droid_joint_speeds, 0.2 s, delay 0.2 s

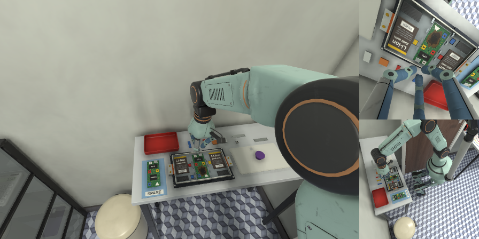R joints -20 21 91 -5 57 -81, 479 172 868, 0 -1 -100, -23 97 0, 13, tips 0 -14 147, 12 7 147, -13 7 147. Torso joints 134. Base. Camera 69 217 1390, 73 6 -68, 8 -100 0

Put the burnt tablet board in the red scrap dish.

[0.03, 0.09, 0.15, -0.01, -0.24, -0.03, 0.91, 0.000, 0.000, 0.000, 0.000, 0.000, 0.000, 0.000, 0.000, 0.000, 0.000, 0.000, 0.000, 0.00]
